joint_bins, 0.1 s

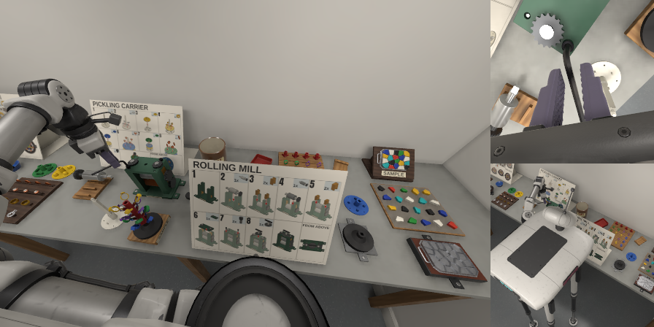R joints -98 107 87 76 70 94 61, 561 495 1075, 6 -6 -100, -65 -76 0, 18. Torso joints 664. Base. Head 9 46. Camera 250 12 1457, 69 10 -72, 15 -99 0

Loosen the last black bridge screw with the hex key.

128 128 128 128 128 128 128 42 128 128 128 128 128 128
